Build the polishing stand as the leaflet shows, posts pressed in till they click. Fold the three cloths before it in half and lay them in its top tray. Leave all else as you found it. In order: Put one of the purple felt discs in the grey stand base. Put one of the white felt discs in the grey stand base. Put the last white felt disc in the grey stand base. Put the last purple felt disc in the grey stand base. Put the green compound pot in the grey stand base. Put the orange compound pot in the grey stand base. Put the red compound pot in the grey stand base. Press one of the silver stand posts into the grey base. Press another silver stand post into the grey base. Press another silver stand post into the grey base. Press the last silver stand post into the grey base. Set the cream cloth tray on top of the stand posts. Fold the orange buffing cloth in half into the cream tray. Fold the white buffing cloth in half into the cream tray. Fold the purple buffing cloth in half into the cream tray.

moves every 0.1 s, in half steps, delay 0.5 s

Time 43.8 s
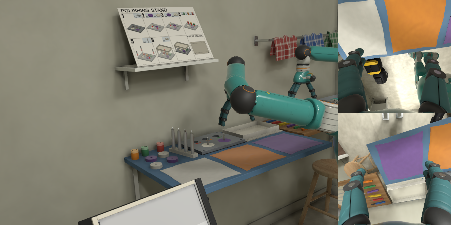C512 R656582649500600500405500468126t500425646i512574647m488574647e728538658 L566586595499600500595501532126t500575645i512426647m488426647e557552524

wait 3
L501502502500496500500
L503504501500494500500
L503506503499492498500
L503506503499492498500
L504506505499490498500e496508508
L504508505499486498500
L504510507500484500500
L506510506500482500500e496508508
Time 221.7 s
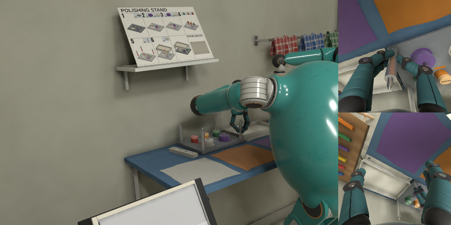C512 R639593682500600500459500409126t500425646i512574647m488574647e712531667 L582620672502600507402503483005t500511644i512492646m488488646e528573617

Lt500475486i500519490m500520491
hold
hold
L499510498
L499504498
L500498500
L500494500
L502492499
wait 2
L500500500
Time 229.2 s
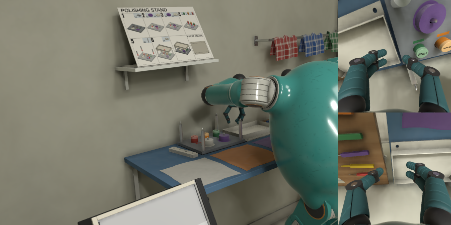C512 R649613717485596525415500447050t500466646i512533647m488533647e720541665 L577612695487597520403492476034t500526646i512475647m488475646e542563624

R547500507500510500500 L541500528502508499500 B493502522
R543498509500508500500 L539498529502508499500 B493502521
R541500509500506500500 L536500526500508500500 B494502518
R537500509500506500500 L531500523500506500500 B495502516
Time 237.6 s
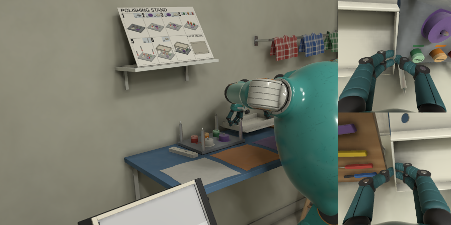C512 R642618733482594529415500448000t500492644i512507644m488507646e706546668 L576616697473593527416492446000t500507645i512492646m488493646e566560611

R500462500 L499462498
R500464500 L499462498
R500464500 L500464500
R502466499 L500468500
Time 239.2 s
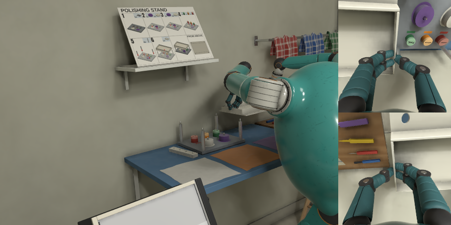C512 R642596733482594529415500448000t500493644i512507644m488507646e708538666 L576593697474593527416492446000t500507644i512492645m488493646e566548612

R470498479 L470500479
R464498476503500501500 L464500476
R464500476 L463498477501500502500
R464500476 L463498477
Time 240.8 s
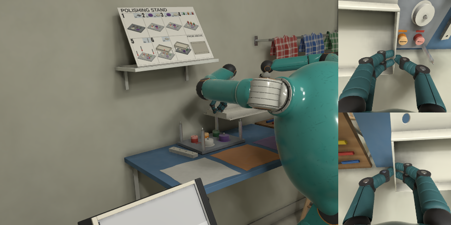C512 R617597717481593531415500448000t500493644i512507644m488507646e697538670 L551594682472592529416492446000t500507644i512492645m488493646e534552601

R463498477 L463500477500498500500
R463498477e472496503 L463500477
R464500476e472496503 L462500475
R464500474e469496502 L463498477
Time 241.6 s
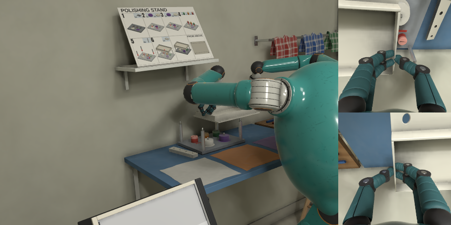C512 R601596707481593531415500448000t500493644i512507644m488507646e685538672 L536593671472592529417492445000t500507644i512492645m488493646e520553590

R463498477 L462500475
R464498476 L463500477
R466498476 L463498479
R467500477 L465498478
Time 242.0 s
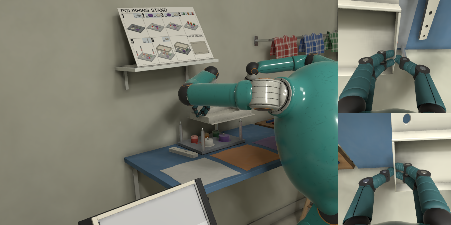C512 R593597702481593531415500448000t500493644i512507644m488507646e678538673 L527593666472592529417492445000t500507644i512492645m488493646e514553584

R472500480 L470500481
R478498484 L478500484
R486498490 L484498491
R492498494 L489498493
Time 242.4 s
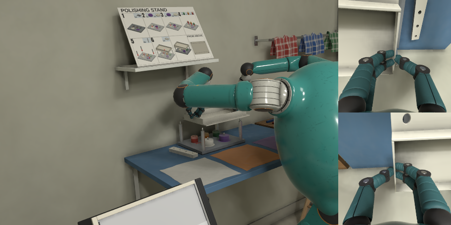C512 R585596697481593531415500448000t500493644i512507644m488507646e671539673 L519593661472592529417492445000t500507644i512492645m488493646e509554577

hold
hold
hold
R501500502
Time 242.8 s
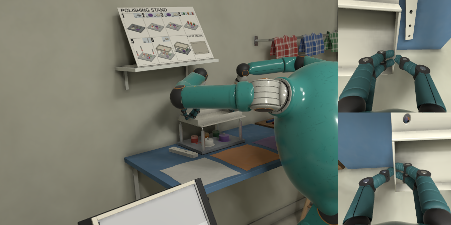C512 R579596693481593531415500448000t500493644i512507644m488507646e665539672 L514593657472591529417492445000t500507644i512492645m488493646e506554572

hold
R499502503 L499502498
R499502503
R499504503 L500504500
R499504503
L500504500
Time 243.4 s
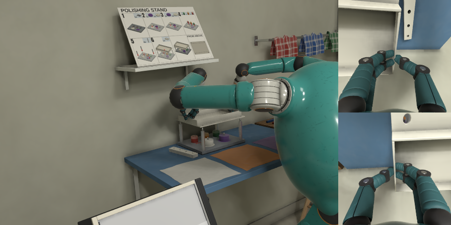C512 R578597692481593531415500448000t500493644i512507645m488507646e664539672 L513593657472592529417492445000t500507644i512492645m488493646e505554571

R499500503
hold
R501500502 L502500499
hold
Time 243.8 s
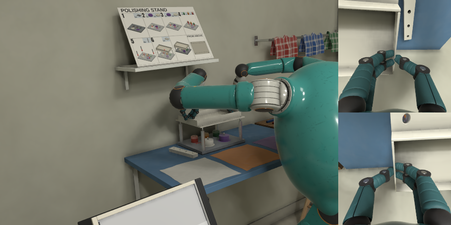C512 R578597693481593531415500448000t500493644i512507644m488507646e663540672 L513594657472591529417491445000t500507644i512492645m488493646e505554571

hold
hold
R500500500 L499500498
R499504498 L499504498
R499506498 L500506500
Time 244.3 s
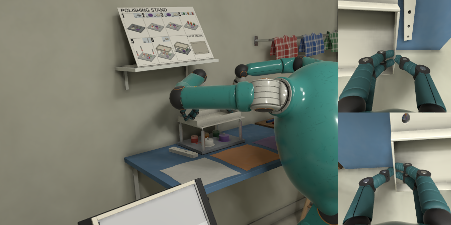C512 R578598694481593531415500448000t500493644i512507644m488507646e663540672 L513595657472592529417492445000t500507644i512492645m488493646e505554571

R502506499 L500506500
R502506499 L500504500
R500506500 L500504500
R500506500 L499506498
R500506500e500496500 L499506498
R500506500t500515492i500488494m500482490 L500506500
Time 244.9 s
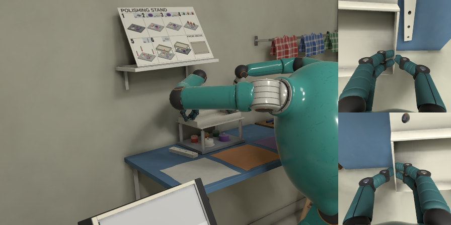C512 R578599693481593531415500448000t500493644i512507644m488507646e663541672 L513596657472592529417491445000t500507644i512492645m488493646e505555571

R500504500 L500506500
R500504500 L500506500
R500506500 L499506498
R500508500 L499506498
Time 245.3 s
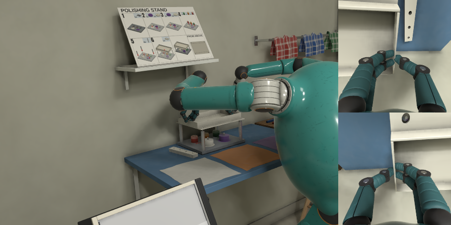C512 R578600694481593531415500448000t500493644i512507644m488507646e663541672 L513597657472592529417492445000t500507644i512492645m488493646e505555571

R502506499 L500506500
R502506499 L500506500
R500508500 L500508500499500498500
R500500500 L500500500500500500500
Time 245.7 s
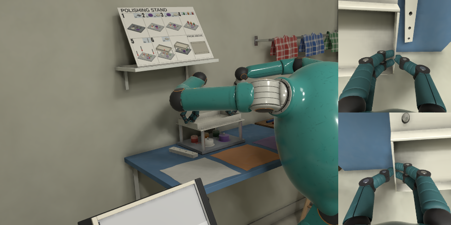C512 R578601693481593531415500448000t500492644i512507644m488507646e663541672 L513598657472591529417492445000t500507644i512492645m488493646e505556571

hold
hold
hold
hold
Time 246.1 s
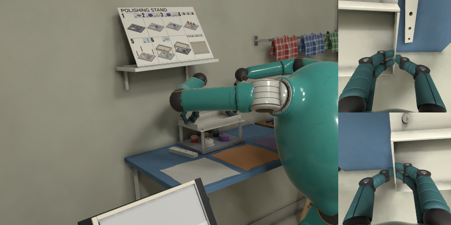C512 R578602693481593531415500448000t500492644i512507644m488507646e663542672 L513599657472591529417492445000t500507644i512492645m488493646e505557571

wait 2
R500504500 L500504500499500498500
R500508500 L500508500
R500510500 L500510500
R500512500 L500512500
hold
R500514500 L500514500
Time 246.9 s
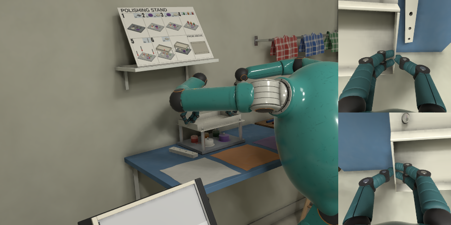C512 R578602693481593531415500448000t500492644i512507644m488507646e663542672 L513599657472591529417492445000t500507644i512492645m488493646e505557571

hold
hold
hold
hold
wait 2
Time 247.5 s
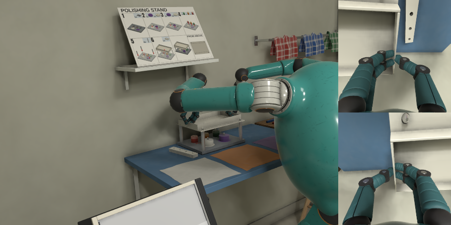C512 R578603693480593532415500448000t500492644i512507644m488506645e663542672 L513599657472591530417492445000t500507644i512493645m488493646e505557570

hold
R500516500t500520489i500486493m500479488 L500516500t500478486i500517492m500518491
R500520500t500522489i500485493m500478488 L500520500t500476485m500519490
R500526500t500522488 L500526500i500518491
R500528500 L500528500
R500532500t500524485m500481490 L500530500
L500532500
R500534500 L500534500
hold
R500534500 L500536500
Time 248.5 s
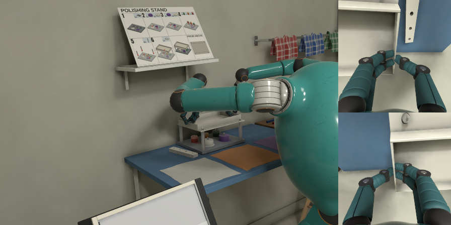C512 R578603693480593532415500448000t500492644i512506643m488506645e663542672 L513600657472591530417493445000t500507644i512493645m488493645e505557570

hold
R500536500
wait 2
R500528500 L500526500
R500520500 L500520500
R500514500 L500514500
R500510500t500518490i500489495m500485493 L500508500t500481490i500513494m500514493
R500508500t500506497i500496498m500495498 Lt500493497i500505498m500505498
Rt500499500i500501500m500501500 Lt500501500i500499500m500499500
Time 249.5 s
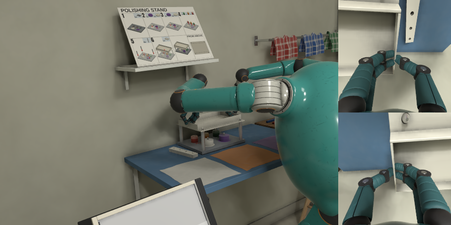C512 R578603693479592532415499448000t500493643i512506643m488506645e663543672 L513600657472591531417493445000t500507644i512493644m488494645e505558570

Rt500498500i500502500m500502500 Lt500502500i500498500m500498500
Rt500497500i500503500m500503500 Lt500503500i500497500m500497500
Rt500496500i500504500m500504500 Lt500504500i500496500m500496500
Rt500491501i500511502m500509500 Lt500509501i500491501m500491501
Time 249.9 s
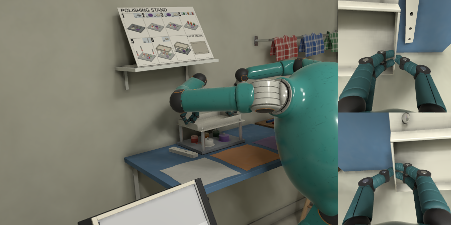C512 R578603693480593531415500448000t500492643i512507643m488507645e663543672 L513599657472591529417492445000t500507644i512493645m488493645e505557570

Ri500514504m500508501 L500502500i500493501
Rt500494501i500516505m500507501 Lt500506501i500494501
Ri500516505 Lm500497501
Ri500516505 Lm500498500
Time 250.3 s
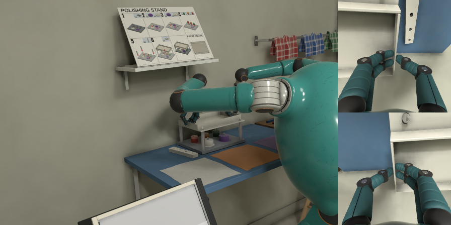C512 R578603693481593531415500448003t500489644i512508643m488509646e663542672 L513600657472592529417492445003t500510644i512490645m488491645e505558570

Ri500515504 Lt500501500
Ri500516504 Lm500499500
Ri500516504
Ri500517505
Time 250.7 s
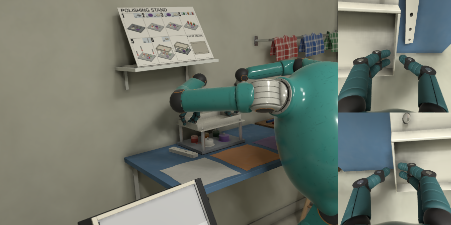C512 R578603694481593531415500448018t500481645i512515644m488518646e663542672 L513600657472592529417492445019t500519645i512483646m488483646e505557570

Ri500517505
Ri500518505
Ri500519505 L498506501
L496506501
Ri500520505
Li500499501
Ri500521505
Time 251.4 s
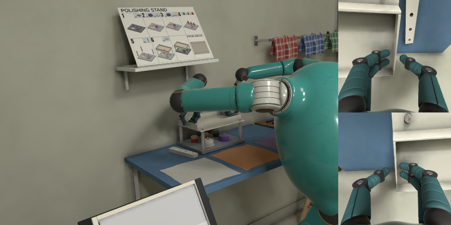C512 R578602694481593531415500448021t500481645i512518645m488519647e663542672 L513600657472592529417492445021t500520645i512482646m488481647e505558570

hold
R495508498t500499500i500523505m500501500 L498500501t500501500i500498501m500499500
R494500496 L499494498
R493486492t500498500i500525504m500502500 L502484495t500502500i500496500m500498500
R499472490 L506474492i500498500
R506460481502496499500t500496501i500498499m500503500 L513468481500506500500t500503500i500497500m500497500
R518456466503488497500i500485497m500503500 L521466468498514501500t500503500i500498500
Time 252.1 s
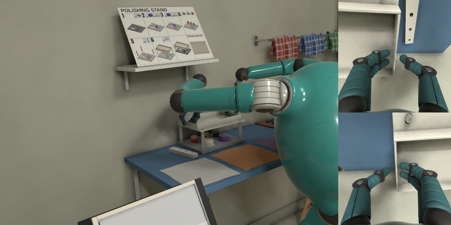C512 R579602694481593531415500448021t500481645i512519646m488519647e663542672 L513601657472592529417492445021t500520645i512482646m488481647e505558570

R524464458502482495500t500503499i500507497m500499499 L524472460496522501500t500504500i500497500m500496500
R524478458501480491500t500498500i500494498m500503500 L525480462494524502500
R519490462501476489500t500496500i500492499m500503500 L526490466492526501500t500502500i500497500m500497500
R516494467501472489500i500487499e510486499 L526496470490528501500
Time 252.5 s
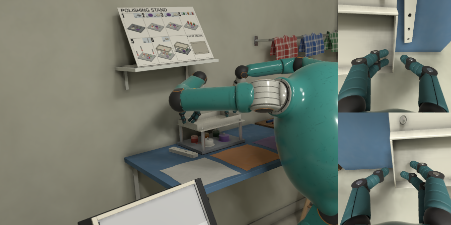C512 R578598692481593531415500447036t500479645i512542650m488520647e663541672 L514596655472592529417492445026t500522645i512479647m488479647e505556570

R515498470501472489500t500496500i500493499m500503500e510486499 L523500473490528501500t500502500i500498500m500498500
R515500470501472489500 L523498473490528501500
R514502468501470489500t500498500i500501500m500503500 L524500471490528501500t500502500i500498500m500498500
R514500468499472490500i500501500 L524498471490528501500
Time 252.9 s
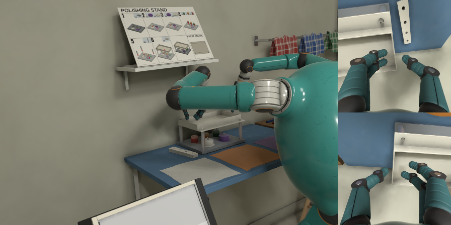C512 R583591683481593530423505436035t500477645i512537648m488522646e667536672 L519591647476592531409490460033t500526645i512476647m488476647e502553565

R516500467499472490500t500498500i500502500m500502500 L526500470490528501500t500502500i500498500m500498500
R516500467501470489500 L526500472491530503500
R514502468501470489500t500498500i500502500m500502500 L525502473489530504500t500502500i500498500m500498500
R512504468501472489500 L525502473488528502500
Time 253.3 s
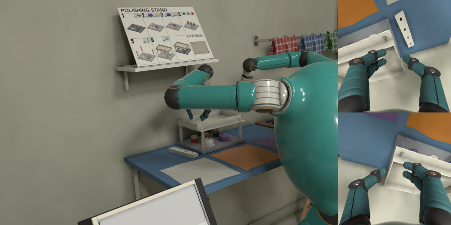C512 R586590676482595527439511422037t500472645i512527647m488526646e669533672 L524590641481594528403486481037t500527645i512474647m488474647e501552562

R514506466499472490500t500498500i500502500m500502500 L525504473490528501500t500502500i500498500m500498500
R514508466499470490500 L526506472490528501500
R514512466497470491500t500498500i500502500m500502500 L528512471490530501500t500502500i500498500m500498500e498496494
R511516465495472491500 L527516474491530499500
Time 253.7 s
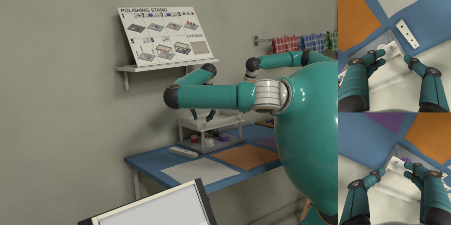C512 R590590668484596523461515409041t500470645i512529647m488528646e671532672 L531590634485596525402483506041t500529646i512472647m488472647e500550559

R509518463495472491500t500498500i500502500m500502500 L527516474491528499500t500502500i500498500m500498500
R509520463495470491500 L527518474489528499500
R509520465495470491500t500498500i500502500m500502500e494502500 L527520474489530499500t500502500i500498500m500498500
R511520465495472491500 L529520473491530499500
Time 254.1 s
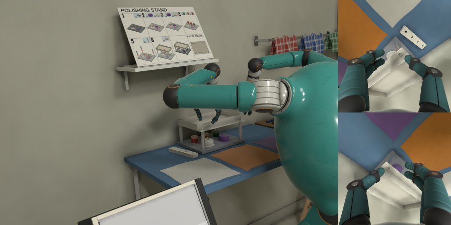C512 R592592662486597520480517403044t500469645i512530647m488530646e671532672 L536591628488597521405483525044t500531646i512470647m488470647e499550559

R509520463495472491500t500498500i500502500m500502500 L527520474491530499500t500502500i500498500m500498500
R509522463495470491500 L528520476491528499500
R509522463496470493500t500498500i500502500m500502500 L528520476489528499500t500502500i500498500m500498500
R509522465496472493500 L527520474489530499500
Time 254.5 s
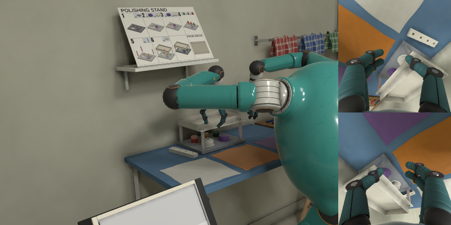C512 R594596654489598514503514401048t500467645i512532647m488532646e670534672 L542595623492598516413485547048t500533645i512468647m488468647e499551558

R510524467495472491500t500498500i500502500m500502500 L525524475491528499500t500502500i500498500m500498500
R509530465495474491500 L525530475492526496500
R509538465496480493500 L526536476492522496500
R510546467494484496500 L526544476493516498500
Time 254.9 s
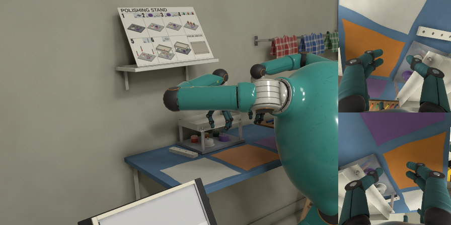C512 R596601645493599508528509404052t500465645i512534647m488533646e667536672 L549600616496599509427490568051t500535645i512466647m488466647e500553559

R509546471495488498500 L522544478495510498500
R509540476496492499500 L517538482495508498500
R505528484497494499500 L510528486497506499500
R503520490 L508520491499504498500
